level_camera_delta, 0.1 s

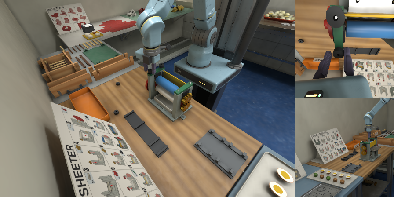R 1 343 527, 1 100 1, 79 0 -61, 34. Base. Camera 539, -4 70 71, 100 6 0

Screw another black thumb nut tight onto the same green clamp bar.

R500500501500492500466 B500500500
